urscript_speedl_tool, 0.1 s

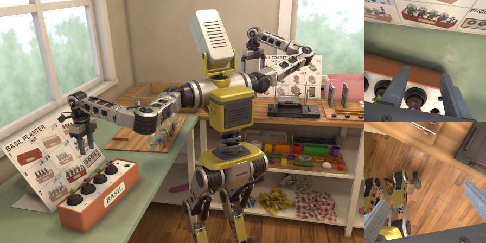R 372 466 1785, 0 100 0, 92 0 39, 110. L -420 592 1170, 0 100 -1, 38 1 93, 44. Base. Camera 1583, -2 39 92, 100 6 0

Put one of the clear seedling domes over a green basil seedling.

speedl(in_tool([0.000, 0.000, 0.000, 0.00, 0.00, 0.00]), a=5) # right
rq_move(0) # right
speedl(in_tool([0.039, 0.233, 0.014, 0.00, 0.01, -0.03]), a=5) # left
rq_move(158) # left
set_base([0.000, 0.000, 0.00])
